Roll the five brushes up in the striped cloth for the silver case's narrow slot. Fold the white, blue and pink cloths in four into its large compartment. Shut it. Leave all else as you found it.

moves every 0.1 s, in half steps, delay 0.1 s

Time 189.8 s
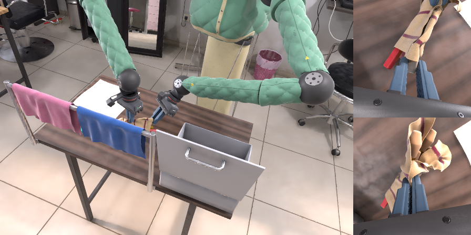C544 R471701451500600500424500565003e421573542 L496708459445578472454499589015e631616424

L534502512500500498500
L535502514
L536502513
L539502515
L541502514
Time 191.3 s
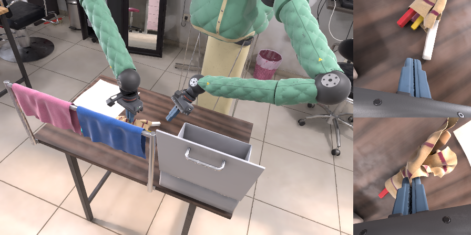C544 R471701451500600500424500565003e421573542 L512708464445579472454500589000e645616426

hold
hold
L493498506500500498540
L487498507501500498540
L484498508501500496540
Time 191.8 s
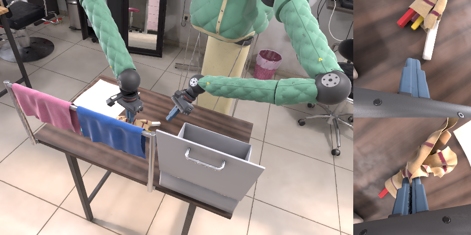C544 R471701451500600500424500565003e421573542 L512708464445579472454500589000e644616425

L482498509503498495534
L476498510503498495500
L475498508502500493500
L475498508502500493500
L477498508502498493500e455490493
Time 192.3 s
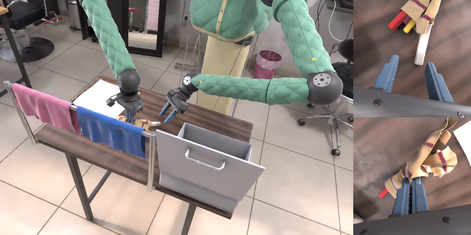C544 R471701451500600500424500565003e421573542 L507709465449582474454500589042e637616424

L479498505504498493500e455488495
L481498505504500493500
L484500504502500493500
L486500503502500493500
L486502502
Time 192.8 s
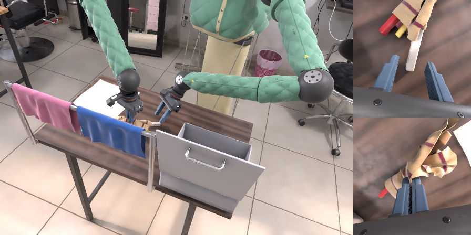C544 R471701451500600500424500565003e421572542 L501709466454586476453500588042e628614423

L487506499
L487512497
L487516497
L489520499
L491520498
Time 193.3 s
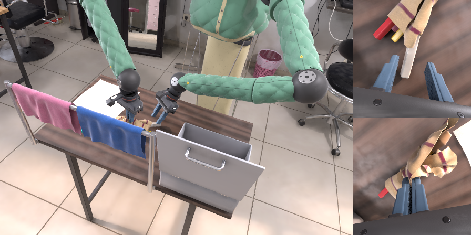C544 R471701451500600500424500565003e421572542 L498711465456587477453500588042e624615424

L495518497
L495514497
L498510499e486504502
L498506500e488504501
Le490502501
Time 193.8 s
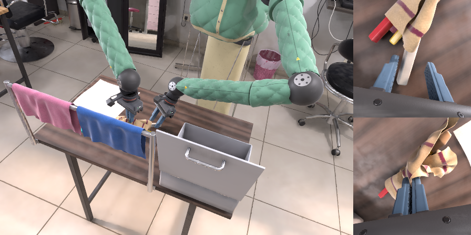C544 R471701451500600500424500565003e421572542 L496717464456587477453500588042e622617424

L500500502
hold
hold
hold
hold
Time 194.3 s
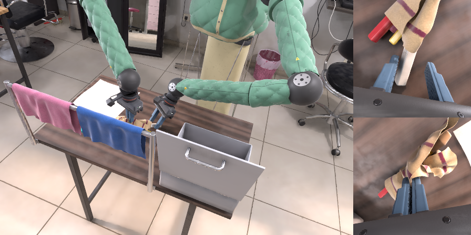C544 R471701451500600500424500565003e421572542 L496718464456587477453500588042e622618424

hold
L500496502500500500492
hold
L500496502498500500492
L499498504498500500492
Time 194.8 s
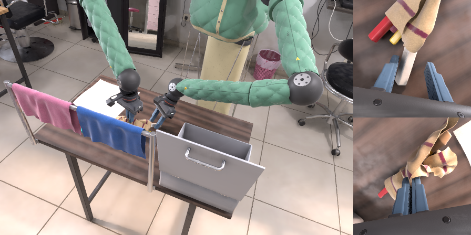C544 R471701451500600500424500565003e421573542 L496718464456587477453500588042e622617424

hold
L500498502500500500492
hold
L500496502500500500492
hold
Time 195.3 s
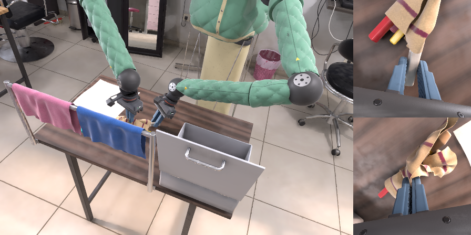C544 R471701451500600500424500565003e421573542 L496718464456586476453500588018e622618424

L499498502500500500493
hold
hold
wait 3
R500494502 L505498505
R499492502 L510498508
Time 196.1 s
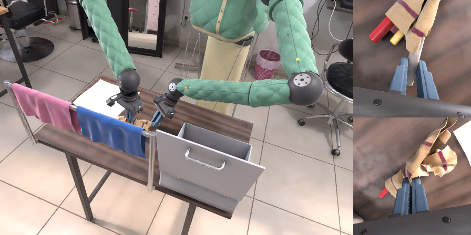C544 R471701451500600500424500565003e421573542 L496718464456586477453500588015e622618424

R499488504 L515498511
R501486504 L518498512
R500486502 L520498513
R499486502 L520500515e502498500
R496484501 L523502517
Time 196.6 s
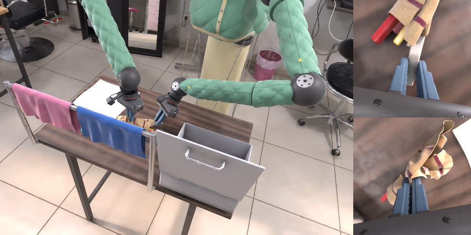C544 R471699451500600500424500565003e420572543 L499717465455586476453500588015e626619425

R494484500 L523502517
R493482498 L525504516
R493482498 L525504516
R493484498 L522504515
R493486498 L518506512
